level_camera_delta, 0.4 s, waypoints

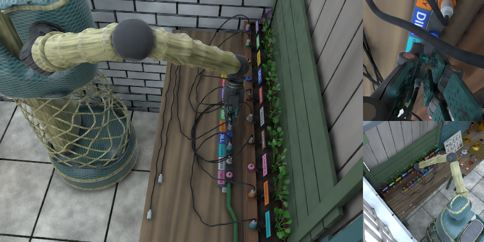R 198 1128 790, -4 90 -42, 100 1 -8, 13. Base. Camera 1246, 0 82 57, 100 0 0

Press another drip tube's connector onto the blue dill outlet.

R502510502500500500488 B499500499
